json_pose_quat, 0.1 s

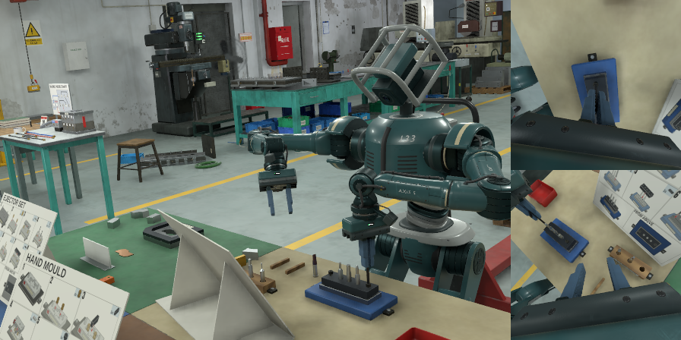R 420 -174 209, 39 48 -79, 76 -64 -1, 40. L 428 132 127, 0 0 -100, 93 -38 0, 5. Base. Camera 1513 945 703, -65 -72 -23, -73 68 -9
{"right": {"position": [0.420, -0.174, 0.209], "rotation": [0.142, -0.858, -0.397, -0.294], "gripper": 0.040}, "left": {"position": [0.428, 0.132, 0.127], "rotation": [0.002, -0.829, -0.559, 0.000], "gripper": 0.005}, "base": [0.000, 0.000, 0.000]}

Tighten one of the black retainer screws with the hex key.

{"left": {"position": [0.429, 0.132, 0.127], "rotation": [0.002, -0.904, -0.428, 0.000], "gripper": 0.000}}
